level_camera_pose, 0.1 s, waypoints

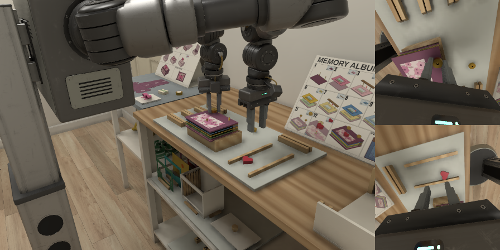R 187 379 807, 0 100 0, -84 0 -54, 36. L 77 405 1029, 0 100 0, 100 0 7, 22. Base. Camera 512, -2 41 91, 100 5 0
R547595452500600500416500446036 L519601507500600500600500507022 B500500500

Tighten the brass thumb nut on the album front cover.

L520601507500600500600500506033
